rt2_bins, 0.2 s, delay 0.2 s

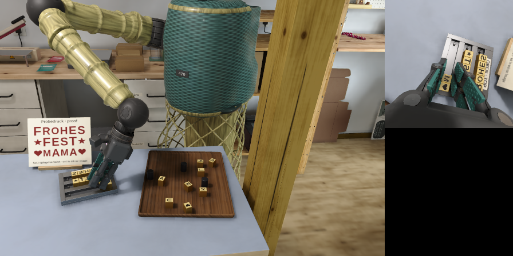R 751 37 889, 39 -30 -87, -62 -78 -1, 21. Base. Camera 1269 607 1460, -79 -40 -47, -48 88 4

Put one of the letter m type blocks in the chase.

0 128 128 128 128 128 128 172 128 128 128
